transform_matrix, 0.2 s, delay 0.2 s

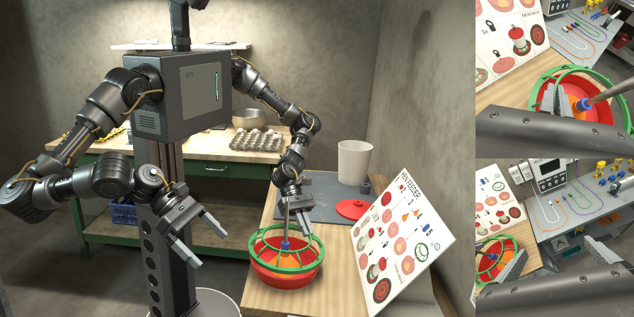R 460 -395 248, 78 12 -62, 16 -99 0, 110. L 548 -25 116, 65 -50 -58, -59 -81 4, 6. Base. Camera 882 -897 713, -52 77 -36, 83 56 -1
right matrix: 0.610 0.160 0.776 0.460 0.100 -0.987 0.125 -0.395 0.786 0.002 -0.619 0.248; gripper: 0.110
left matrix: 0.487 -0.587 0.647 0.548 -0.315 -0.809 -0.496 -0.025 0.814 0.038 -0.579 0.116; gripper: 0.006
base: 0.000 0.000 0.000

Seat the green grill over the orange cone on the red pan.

right matrix: 0.611 0.160 0.776 0.460 0.099 -0.987 0.125 -0.395 0.786 0.001 -0.619 0.248
left matrix: 0.473 -0.587 0.657 0.546 -0.316 -0.809 -0.496 -0.027 0.823 0.027 -0.568 0.090; gripper: 0.000
